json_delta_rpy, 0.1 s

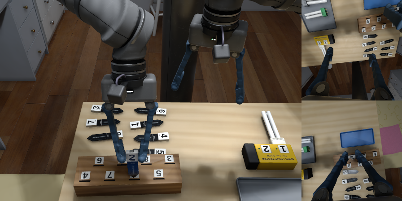R 661 113 148, 38 18 -91, 43 -91 0, 23. L 487 213 215, 0 0 -100, 10 -99 0, 124. Camera 967 286 636, -66 -28 -69, -40 92 0

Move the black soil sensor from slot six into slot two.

{"right": {"position": {"x": -0.5, "y": 0.4, "z": -0.8}, "grip": 0.00}}
